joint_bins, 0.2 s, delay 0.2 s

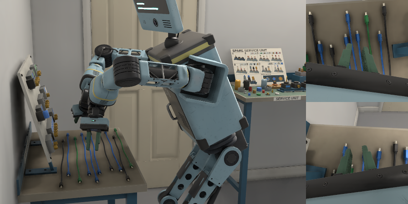R joints 123 23 -125 100 -111 96 -29, 518 -255 89, 21 -66 -72, -95 -31 1, 25. L joints 129 22 -124 106 -99 86 -27, 489 202 100, 16 48 -86, 94 -33 -1, 25. Torso joints 421. Base. Camera 611 1815 674, -22 -95 -23, -97 22 1

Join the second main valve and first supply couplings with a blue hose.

127 127 127 126 127 128 129 57 124 121 124 118 124 132 129 57 128 128 128 128
